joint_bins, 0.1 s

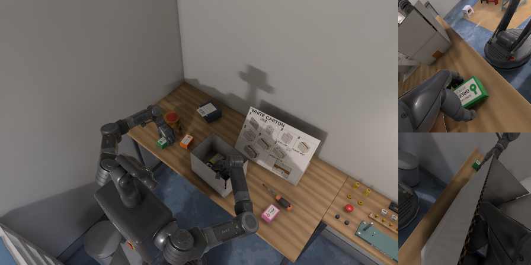R joints 62 20 -66 79 78 -73 -39, 483 -12 875, 0 -14 -99, 2 99 -14, 50, tips 15 14 124, 21 79 125, 4 79 125, -12 78 122, -27 75 109. L joints 54 57 -61 61 104 -80 -95, 457 432 828, 0 14 -99, 0 99 14, 70, tips 15 -4 124, 21 -89 125, 4 -89 125, -12 -90 121, -27 -91 108. Torso joints 329. Base. Camera -134 -522 2273, 42 45 -78, 70 -71 -3

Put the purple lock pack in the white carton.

128 129 128 129 128 128 128 94 128 128 128 128 128 128 128 128 128 128 128 128 128 128 128 128 128 128 129 128 128 129 186 128 128 128 128 128 128 128 128 128 128 128 128 128 128 128 128 128 128 128
